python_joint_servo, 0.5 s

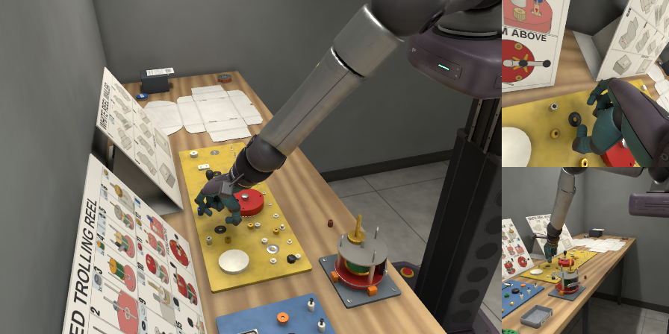R joints -40 89 -35 78 -25 6 106, 613 61 35, 2 -1 -100, 77 -64 2, 23, tips 16 21 106, 17 73 108, 6 43 74, -10 40 66, -21 39 59. Torso joints 879. Base. Camera 629 773 614, -11 -84 -53, -99 15 -3
arm.servo_j([-0.697, 1.552, -0.607, 1.370, -0.442, 0.113, 1.854])
arm.gripper.move(0.023)
arm.move_thumb(0.016, 0.021, 0.106)
arm.move_index(0.017, 0.073, 0.108)
arm.move_middle(0.006, 0.043, 0.074)
arm.move_ring(-0.010, 0.040, 0.066)
arm.move_little(-0.021, 0.039, 0.059)
torso.move(0.879)
base.move(0.000, 0.000, 0.000)

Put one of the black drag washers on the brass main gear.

arm.servo_j([-0.697, 1.583, -0.608, 1.341, -0.429, 0.123, 1.866])
arm.move_thumb(0.017, 0.021, 0.106)
arm.move_ring(-0.010, 0.040, 0.065)
arm.move_little(-0.021, 0.039, 0.060)
